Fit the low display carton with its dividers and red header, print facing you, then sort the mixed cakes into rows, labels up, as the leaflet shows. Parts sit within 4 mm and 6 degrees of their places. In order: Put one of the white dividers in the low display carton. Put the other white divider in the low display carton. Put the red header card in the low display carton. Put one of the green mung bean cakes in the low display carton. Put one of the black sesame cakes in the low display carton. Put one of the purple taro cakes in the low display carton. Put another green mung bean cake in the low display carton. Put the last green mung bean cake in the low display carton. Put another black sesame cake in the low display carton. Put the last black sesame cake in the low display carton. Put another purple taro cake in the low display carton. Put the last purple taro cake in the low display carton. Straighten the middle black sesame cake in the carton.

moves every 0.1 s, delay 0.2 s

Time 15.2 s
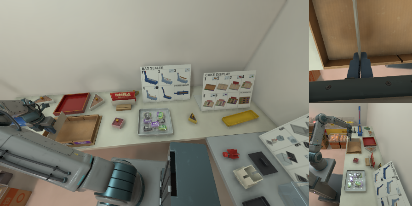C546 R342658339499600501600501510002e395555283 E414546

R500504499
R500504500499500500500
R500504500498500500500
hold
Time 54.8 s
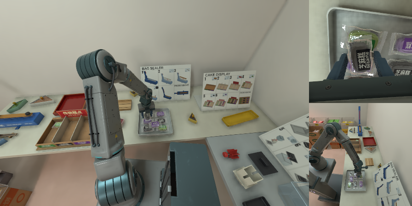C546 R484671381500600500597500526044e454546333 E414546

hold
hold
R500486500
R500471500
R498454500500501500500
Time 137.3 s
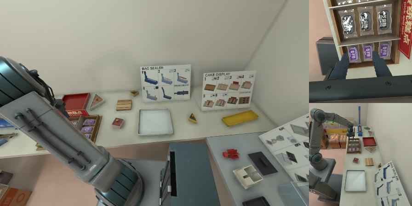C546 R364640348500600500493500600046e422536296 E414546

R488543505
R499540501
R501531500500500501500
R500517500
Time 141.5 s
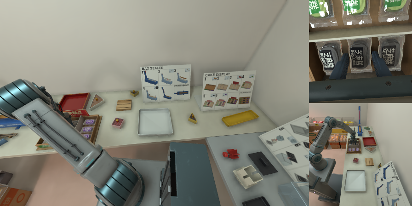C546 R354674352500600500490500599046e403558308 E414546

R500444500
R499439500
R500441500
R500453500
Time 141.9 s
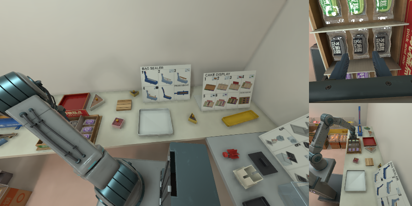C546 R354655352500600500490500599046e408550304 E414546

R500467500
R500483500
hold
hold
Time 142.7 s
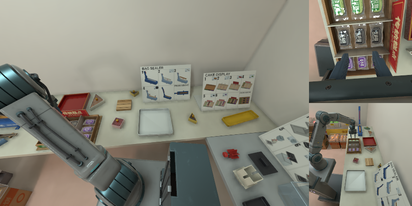C546 R354637352500600500490500599046e415542300 E414546

hold
hold
hold
hold
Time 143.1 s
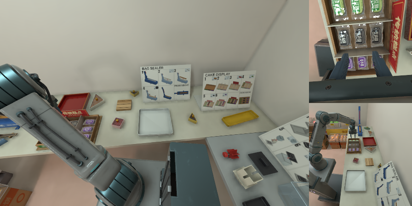C546 R354637352500600500490500599046e415542300 E414546

done
